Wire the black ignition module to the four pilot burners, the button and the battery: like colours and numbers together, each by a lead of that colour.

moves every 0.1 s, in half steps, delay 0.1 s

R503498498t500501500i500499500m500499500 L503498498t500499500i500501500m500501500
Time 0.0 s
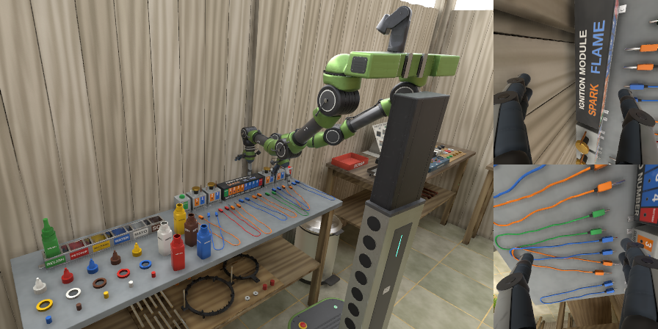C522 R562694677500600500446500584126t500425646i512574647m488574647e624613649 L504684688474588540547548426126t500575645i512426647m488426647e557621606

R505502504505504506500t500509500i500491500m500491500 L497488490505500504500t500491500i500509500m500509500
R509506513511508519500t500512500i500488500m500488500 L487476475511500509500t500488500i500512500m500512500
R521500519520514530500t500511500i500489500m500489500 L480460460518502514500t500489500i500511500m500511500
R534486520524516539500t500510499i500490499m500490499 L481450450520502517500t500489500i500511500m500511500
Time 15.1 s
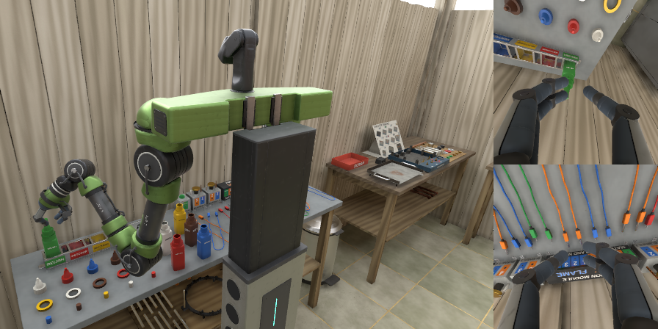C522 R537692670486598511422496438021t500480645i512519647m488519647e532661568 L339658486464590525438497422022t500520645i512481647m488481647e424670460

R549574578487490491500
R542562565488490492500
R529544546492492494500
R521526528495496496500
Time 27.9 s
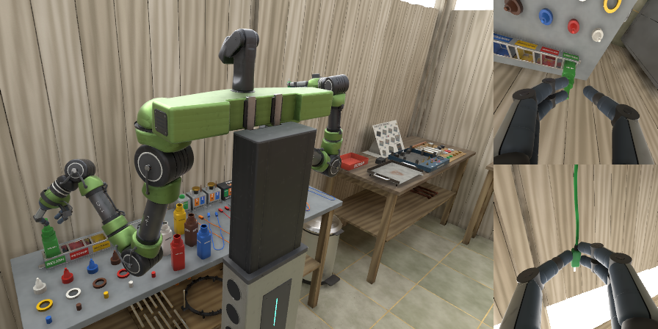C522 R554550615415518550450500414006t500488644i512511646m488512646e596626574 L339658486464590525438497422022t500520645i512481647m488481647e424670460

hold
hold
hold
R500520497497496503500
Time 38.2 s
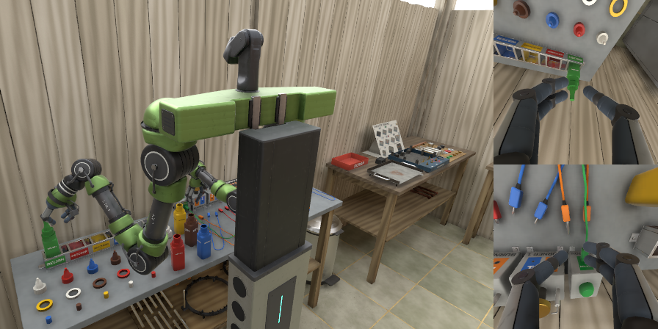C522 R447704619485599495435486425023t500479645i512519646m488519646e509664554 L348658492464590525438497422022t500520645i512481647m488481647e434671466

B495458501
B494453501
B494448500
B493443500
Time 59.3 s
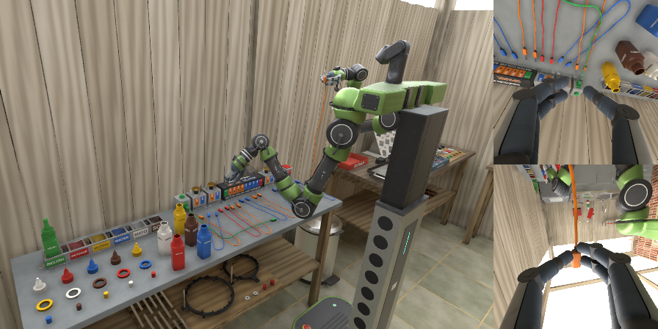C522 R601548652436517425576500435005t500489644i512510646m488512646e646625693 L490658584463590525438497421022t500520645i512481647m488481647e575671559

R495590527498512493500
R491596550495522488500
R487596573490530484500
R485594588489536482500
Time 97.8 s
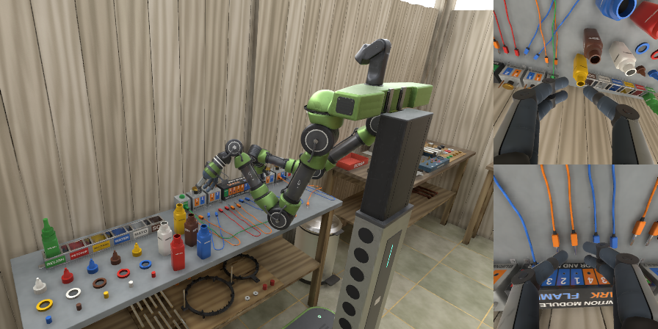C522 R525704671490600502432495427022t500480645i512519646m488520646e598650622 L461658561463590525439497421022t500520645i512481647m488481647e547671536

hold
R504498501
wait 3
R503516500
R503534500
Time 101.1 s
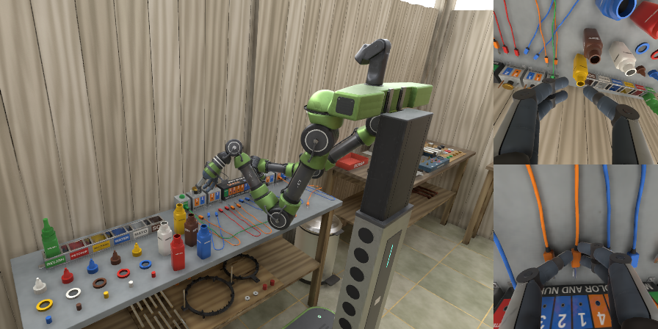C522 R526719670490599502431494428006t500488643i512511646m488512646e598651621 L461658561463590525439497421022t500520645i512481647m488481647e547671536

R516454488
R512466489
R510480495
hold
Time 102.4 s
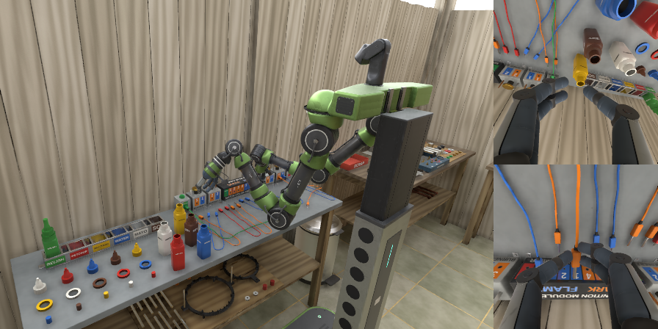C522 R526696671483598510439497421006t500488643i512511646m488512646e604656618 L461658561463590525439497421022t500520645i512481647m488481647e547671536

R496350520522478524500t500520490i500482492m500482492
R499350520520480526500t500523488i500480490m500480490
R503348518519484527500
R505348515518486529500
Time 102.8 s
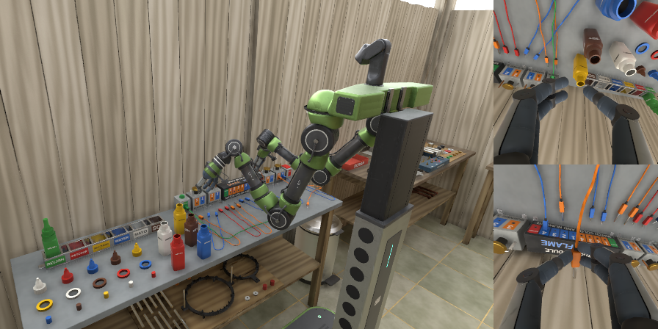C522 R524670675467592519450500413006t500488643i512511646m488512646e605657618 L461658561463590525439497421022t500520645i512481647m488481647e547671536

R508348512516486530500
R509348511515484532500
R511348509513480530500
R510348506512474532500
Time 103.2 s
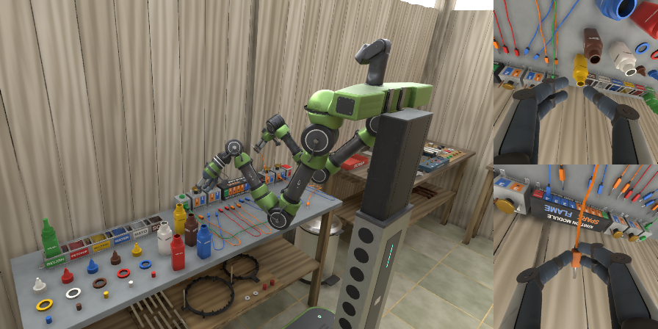C522 R525639677446581523460500408006t500488643i512511646m488512646e603655621 L461658561463590525439497421022t500520645i512481647m488481647e547671536

R512350505512470532500t500520490i500482492m500482492
R510352504511468533500t500515493i500486494m500486494
R513354501509468532500
R514356499507468532500
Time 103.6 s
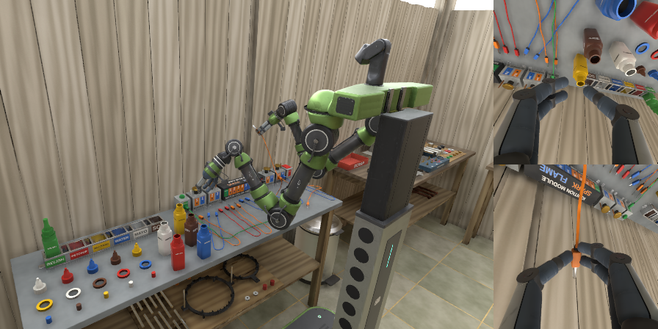C522 R525616678430569518475500403006t500488643i512511646m488512646e600649629 L461658561463590525439497421022t500520645i512481647m488481647e547671536

R517356496505466534500
R518358494502466534500
R519360493502468534500t500517492i500485493m500485493
R519366493501472533500
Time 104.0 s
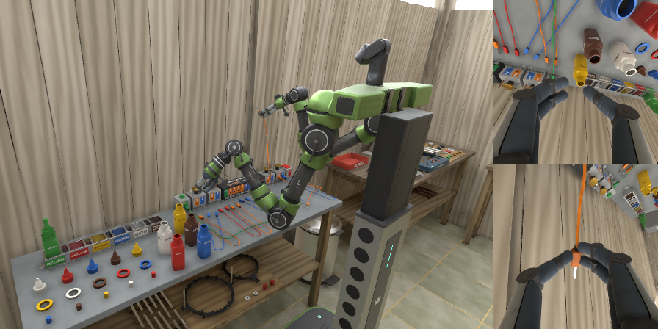C522 R527591677416554504495500400006t500488643i512511646m488512646e598640641 L461658561463590525439497421022t500520645i512481647m488481647e547671536

R519378493499476531500t500515493i500486494m500486494
R518390494498480530500
R517402496498482527500
R517410499496486526500
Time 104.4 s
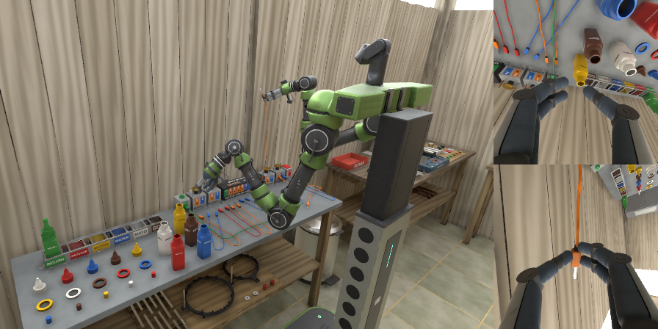C522 R530570676408537492509500400006t500488643i512511646m488512646e598631650 L461658561463590525439497421022t500520645i512481647m488481647e547671536

R517410499496486526500
R520408496496482526500
R530416478496476520500
R544432456497472516500
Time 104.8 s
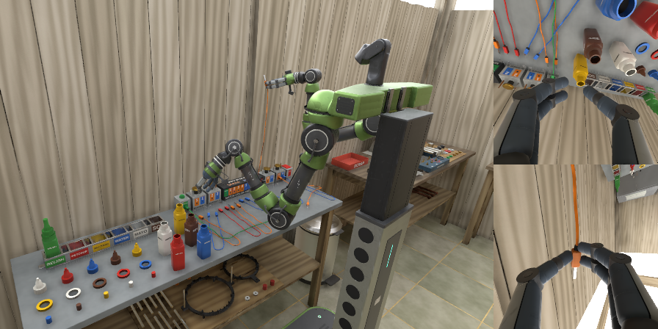C522 R532553675404523481519500402006t500488643i512511646m488512646e600624658 L461658561463590525439497421022t500520645i512481647m488481647e547671536

R554458435498470509500
R559478426499472504500
R558492424499474502500t500517492i500485493m500485493
R557498422500476500500t500519491i500483492m500483492
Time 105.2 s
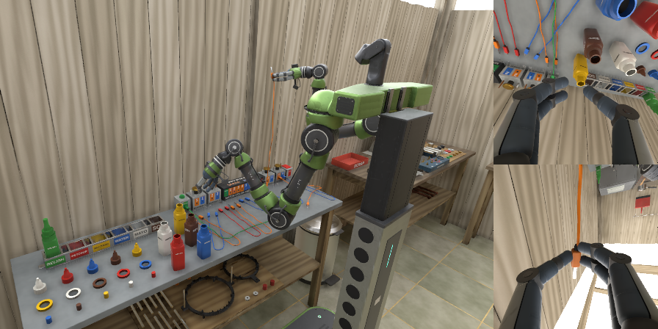C522 R541546664408518465535500406006t500488643i512511646m488512646e603622662 L461658561463590525439497421022t500520645i512481647m488481647e547671535

R557500422500474500500t500521489i500481491m500481491
R557500422500474500500t500523488i500480490m500480490
R557500422500472500500
R557500422500472500500
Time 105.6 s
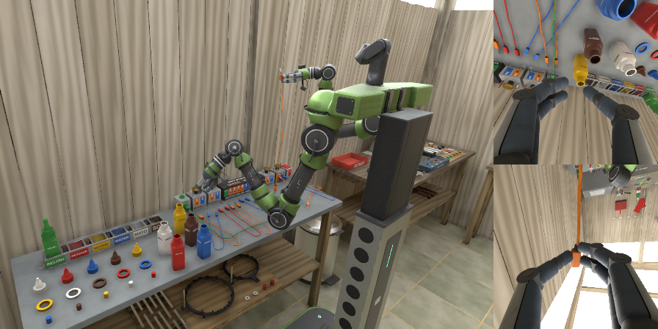C522 R551546650414517452549500413006t500488643i512511646m488512646e606622664 L461658561463590525439497421022t500520645i512481647m488481647e547671536

R557498425500470500500
R556498424500468500500
R556498424500468500500
R556498424500470500500
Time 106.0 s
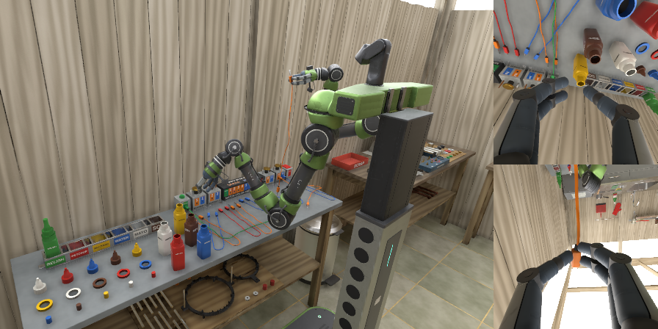C522 R560546637424517437563500423006t500488643i512511646m488512646e609622667 L461658561463590525439497421022t500520645i512481647m488481647e547671536

R551498433500472500500
R541498443500478500500
R527500465500486500500
Rt500517492i500484493m500484493
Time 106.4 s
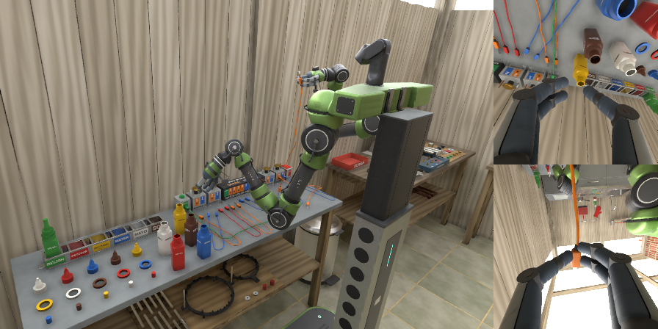C522 R568546625434517427574500433006t500488643i512511646m488512646e610621668 L461658561463590525439497421022t500520645i512481647m488481647e547671536

R505500494500496500500t500515493i500486494m500486494
hold
R501498498
hold
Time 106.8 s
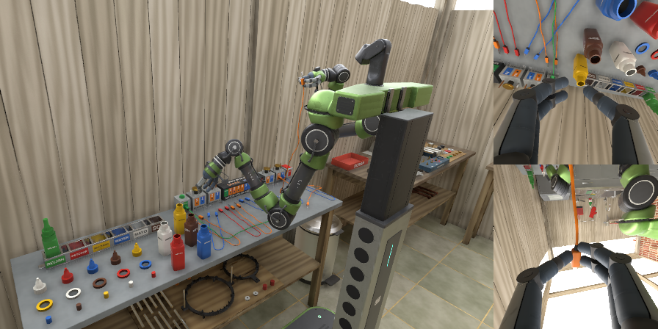C522 R569546624436517425576500435006t500488643i512511646m488512646e610621668 L461658561463590525439497421022t500520645i512481647m488481647e547671536

hold
hold
hold
hold
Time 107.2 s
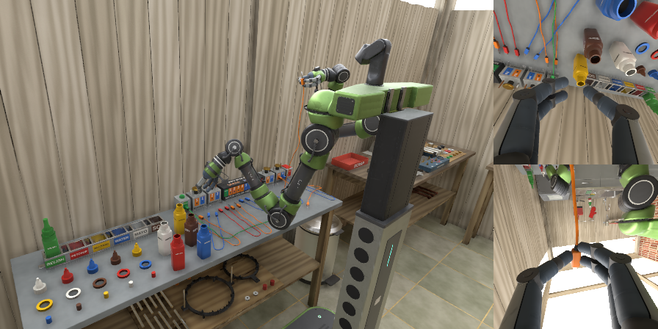C522 R569546624436517425576500435006t500488643i512511646m488512646e610621668 L461658561463590525439497421022t500520645i512481647m488481647e547671536

hold
hold
hold
hold
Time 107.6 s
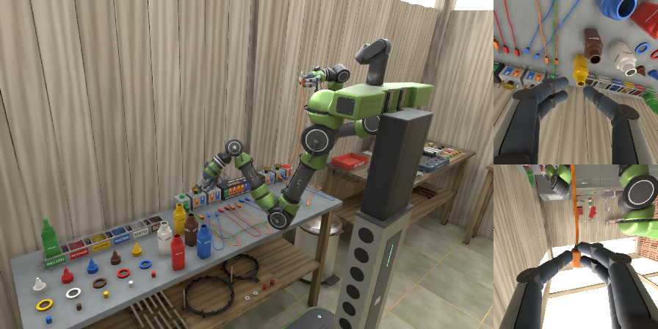C522 R569546624436517425576500435006t500488643i512511646m488512646e610621668 L461658561463590525439497421022t500520645i512481647m488481647e547671536

hold
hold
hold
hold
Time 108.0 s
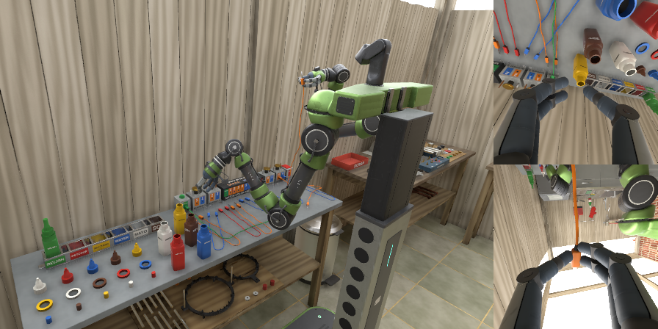C522 R569546624436517425576500435006t500488643i512511646m488512646e610621668 L461658561463590525439497421022t500520645i512481647m488481647e547671536

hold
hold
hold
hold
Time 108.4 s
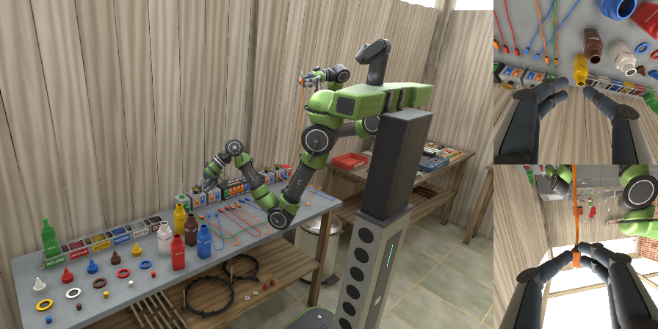C522 R569546624436517425576500435006t500488643i512511646m488512646e610621668 L461658561463590525439497421022t500520645i512481647m488481647e547671536

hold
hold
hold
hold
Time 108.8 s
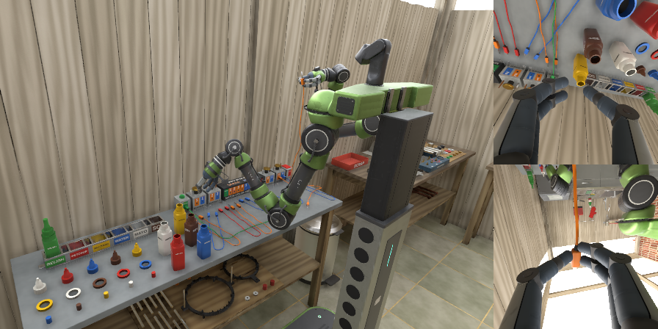C522 R569546624436517425576500435006t500488643i512511646m488512646e610621668 L461658561463590525439497421022t500520645i512481647m488481647e547671536

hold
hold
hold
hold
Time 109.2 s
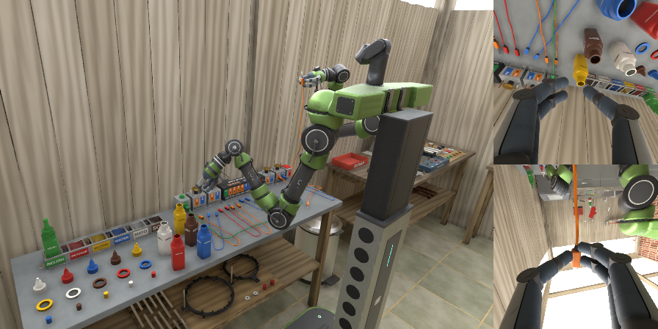C522 R569546624436517425576500435006t500488643i512511646m488512646e610621668 L461658561463590525439497421022t500520645i512481647m488481647e547671536

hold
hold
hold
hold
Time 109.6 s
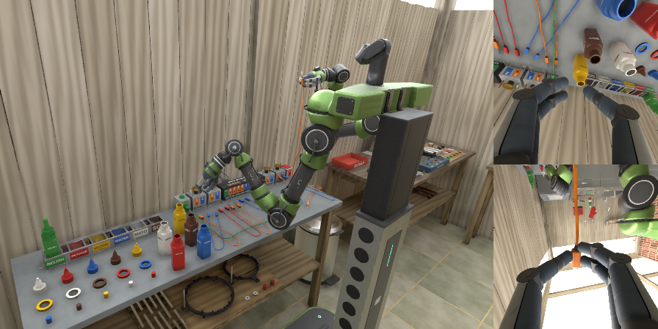C522 R569546624436517425576500435006t500488643i512511646m488512646e610621668 L461658561463590525439497421022t500520645i512481647m488481647e547671536

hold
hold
R504520498
R504546501
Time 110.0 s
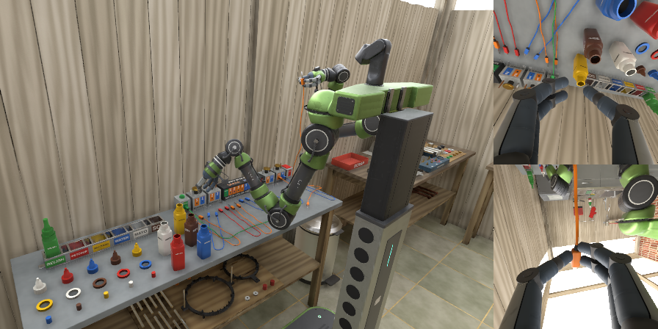C522 R569546624436517425576500435006t500488643i512511646m488512646e610621668 L461658561463590525439497421022t500520645i512481647m488481647e547670536

R504574511498502499500
R503588527497504495500
R505594549492506491500
R505596571488508487500
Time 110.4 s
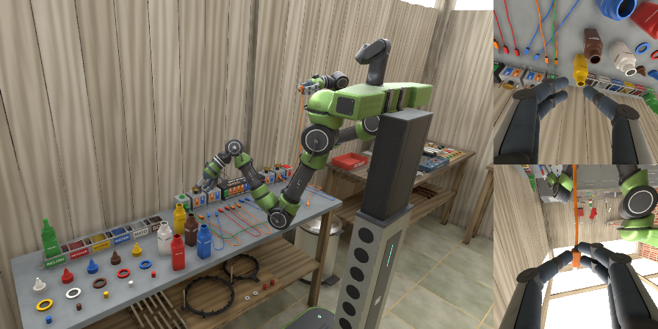C522 R569561629435517426575497434006t500488643i512511646m488512646e617637661 L461658561463590525439497421022t500520645i512481647m488481647e547671536

R505594586485510484500
R507594593486510483500
R510592596488514484500t500517492i500485493m500485493
R512592596491518486500t500519491i500483492m500483492
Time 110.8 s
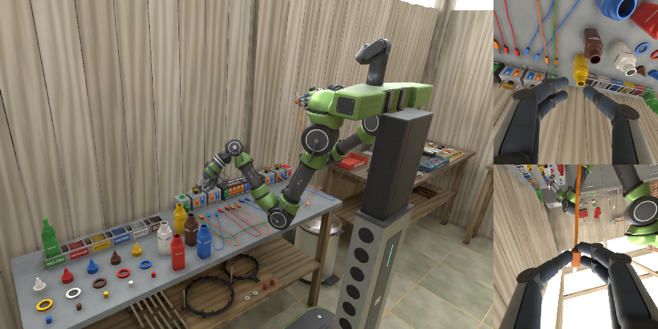C522 R570576643433517428570485431006t500488643i512511646m488512646e629649655 L461658561463590525439497421022t500520645i512481647m488481647e547670536

R515592593493522486500t500521489i500481491m500481491
R518592592495524488500t500519491i500483492m500483492
R522594591498528487500t500521489i500481491m500481491
R527596587501530487500t500522488i500480490m500480490
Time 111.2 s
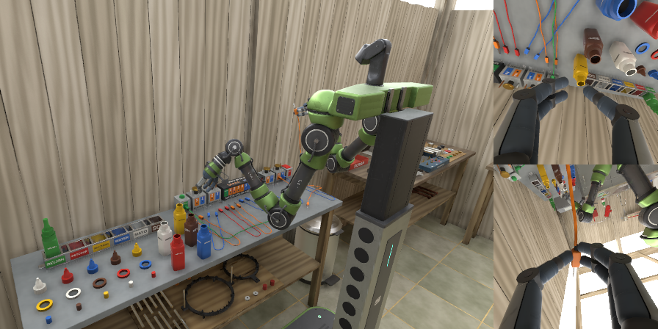C522 R572594662424520438558476422006t500488643i512511646m488512646e637657648 L461658561463590525439497421022t500520645i512481647m488481647e547671536

R534598580504532483500
R539598574507532480500
R544598565508534475500
R545598555509534474500
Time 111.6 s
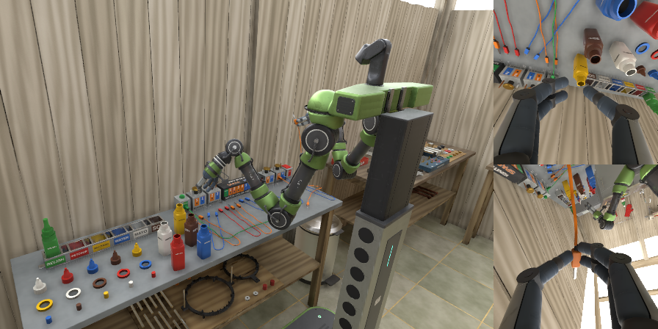C522 R577610675417528452541473413006t500488643i512511646m488512646e644663641 L461658561463590525439497421022t500520645i512481647m488481647e547671536

R538596541509532471500
R529594528508530467500
R512590513507528464500
R499588502506526463500
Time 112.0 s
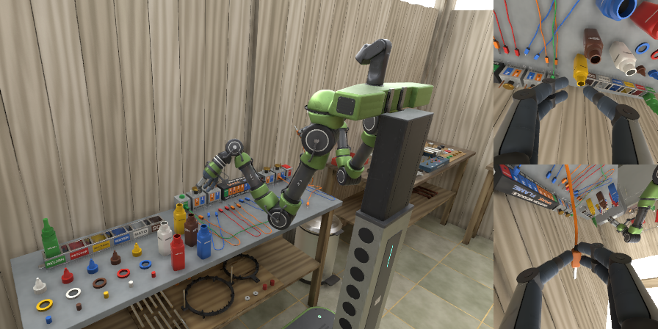C522 R584628683416546470519472406006t500488643i512511646m488512646e646667632 L462658561463590525439497421022t500520645i512481647m488481647e547670536

R487586491504524461500
R478586483503522460500t500520490i500482492m500482492
R470586482501522459500t500517492i500484493m500484493
R466588484500522460500t500515493i500486494m500486494
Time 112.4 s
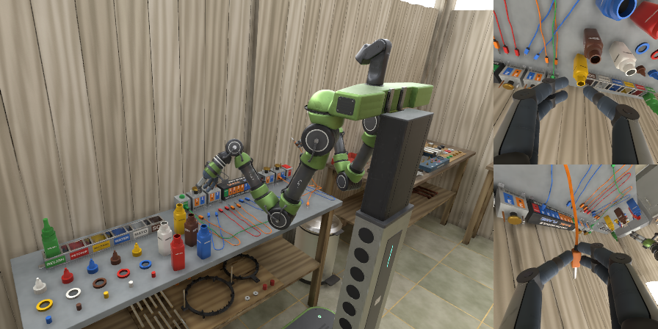C522 R580646681428567484496472404006t500488643i512511646m488512646e643670623 L461658561463590525439497421022t500520645i512481647m488481647e547670536

R464590493499522462500t500518492i500484493m500484493
R463592503499522462500t500517492i500485493m500485493
R463594515497524463500t500515493i500486494m500486494
R463596524497524463500t500517492i500485493m500485493
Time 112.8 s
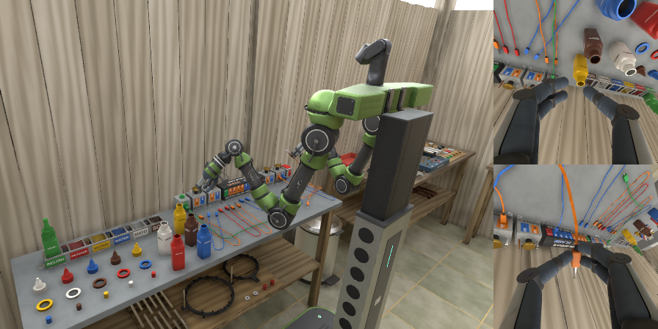C522 R575660681441580491479474406006t500488643i512511646m488512646e639671619 L461658561463590525439497421022t500520645i512481647m488481647e547670536

R464596532498524466500t500519491i500483492m500483492
R466594536496524468500t500521489i500481491m500481491
R466592539496524470500t500523488i500480490m500480490
R466590539494526471500
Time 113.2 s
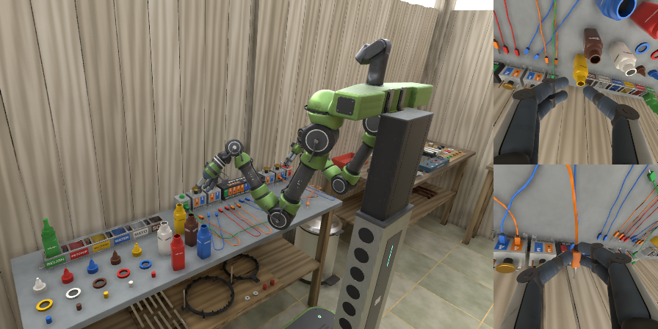C522 R568680688460592496459478412006t500488643i512511646m488512646e634669620 L461658561463590525439497421022t500520645i512481647m488481647e547670536

R466592539494526471500t500522488
R466590539494526471500
R466590539492524472500
R467586538491522477500
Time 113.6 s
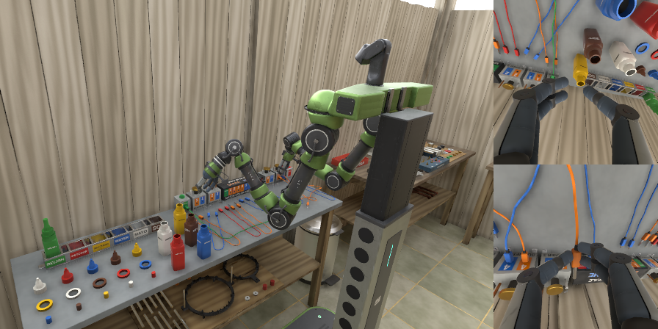C522 R562694694475597497444483419006t500489643i512511646m488512646e625664626 L461658561463590525439497421022t500520645i512481647m488481647e547671536

R471580533492516482500
R478572529495512488500
R483558522498506493500
R488544516
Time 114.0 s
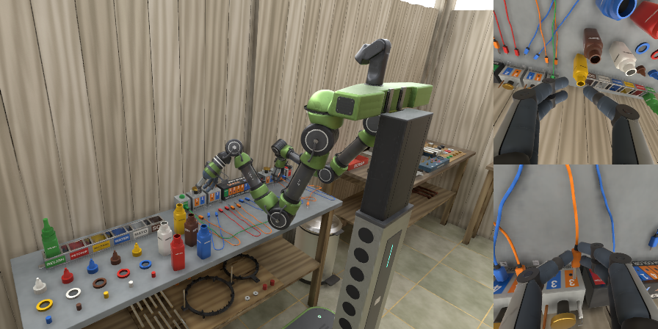C522 R557709700485599494435486426006t500489643i512511646m488512646e617659632 L461658561463590525439497421022t500520645i512481647m488481647e547671536

R494526510
Rt500520490i500482492m500482492
Rt500515493i500486494m500486494
hold
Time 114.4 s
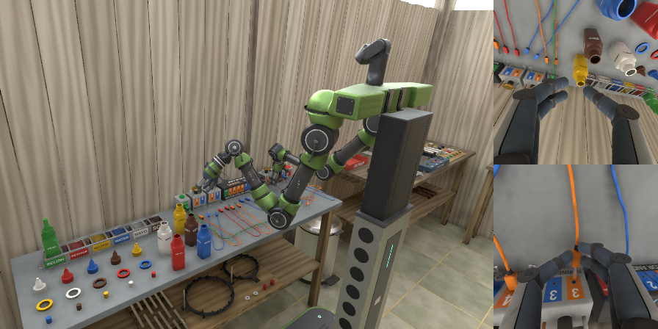C522 R556713702486599494434486426006t500488643i512511646m488512646e616657633 L461658561463590525439497421022t500520645i512481647m488481647e547671535

hold
R495500509498500499500
R488502516497500497500
R483500522
R486500519
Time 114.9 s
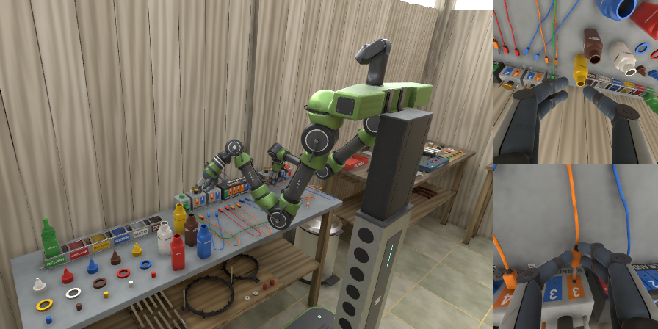C522 R555714704487599493434486426006t500488643i512511646m488512646e613654636 L461658561463590525439497421022t500520645i512481647m488481647e547671536

R491498513
hold
hold
Rt500516492i500485493m500485493
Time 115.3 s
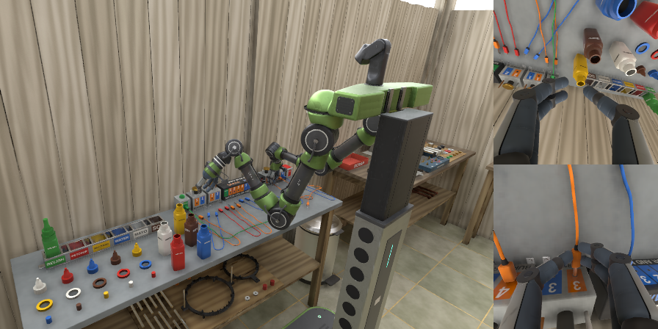C522 R553714706487599493434486426006t500488643i512511646m488512646e612653638 L461658561463590525439497421022t500520645i512481647m488481647e547671536

Rt500515493m500486494
Ri500486494
hold
R499500504t500519491i500483492m500483492
R492500512t500521489i500481491m500481491
R486498519t500519491i500483492m500483492
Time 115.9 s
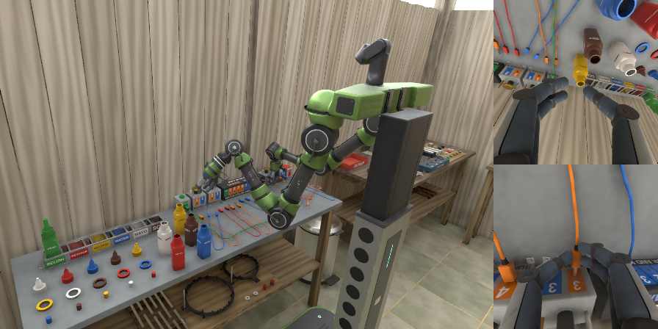C522 R553714706487599493434486426006t500489643i512511646m488512646e611652638 L461658561463590525439497421022t500520645i512481647m488481647e547671536

R479498527t500521489i500481491m500481491
R479500530t500522488i500480490m500480490
R477498533
R479500530
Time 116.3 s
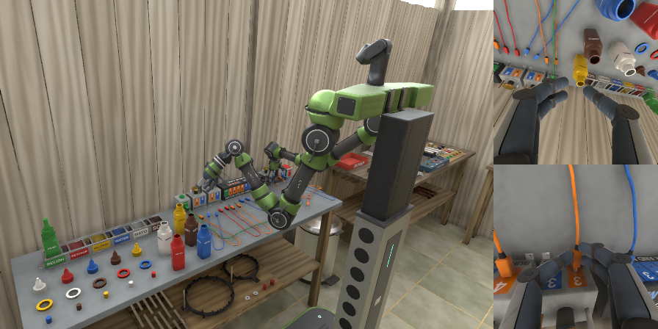C522 R550714709487599492434486426006t500489643i512512646m488512646e607647642 L462658560463590525439497421022t500520645i512481647m488481647e547670536

Rt500521489
R494500510
R503500500
R507500495
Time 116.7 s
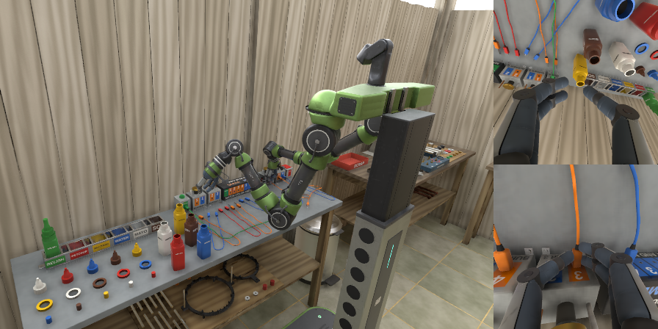C522 R550714710487599492434486426006t500490642i512512646m488513646e607646643 L462658560463590525439497421022t500520645i512481647m488481647e547670536

hold
R504500495
hold
hold
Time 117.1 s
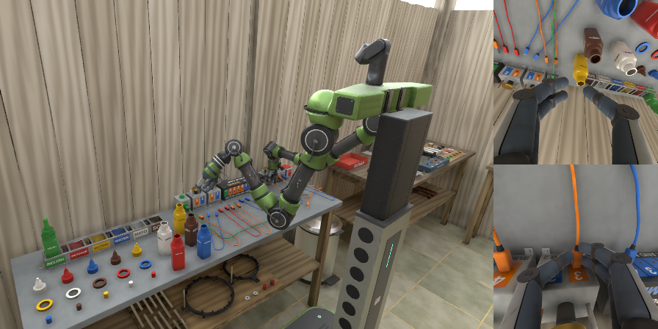C522 R550714710487599493434486426005t500490643i512512646m488513646e608648642 L461658561463590525439497421022t500520645i512481647m488481647e547671536

hold
Rt500518491i500482492m500482492
Rt500508497i500491496m500491496
Rt500495502i500503500m500502500
Rt500491502i500507500m500506500
